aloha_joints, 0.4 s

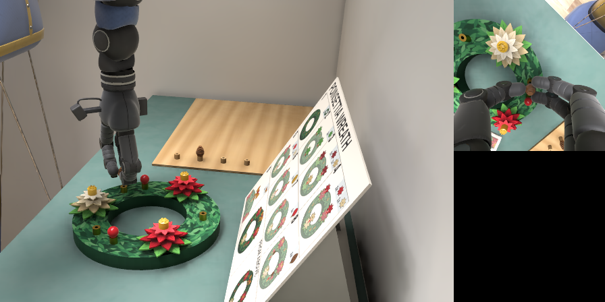R joints 101 62 -120 130 -72 -9 33, 535 -362 57, 0 0 -100, -52 85 0, 9, tips 0 -18 159, 15 13 159, -15 14 160. Torso joints 759. Base. Camera 798 -1172 476, -7 92 -40, 99 10 3
[1.757, 1.090, -2.089, 2.264, -1.250, -0.159, 0.580, 0.06, 0.000, -0.018, 0.159, 0.015, 0.013, 0.159, -0.015, 0.014, 0.160, 0.759, 0.000, 0.000, 0.000]

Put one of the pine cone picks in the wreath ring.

[1.753, 1.089, -2.090, 2.264, -1.248, -0.163, 0.580, 0.00, 0.000, -0.015, 0.158, 0.015, 0.011, 0.158, -0.015, 0.011, 0.159, 0.759, 0.000, 0.000, 0.000]
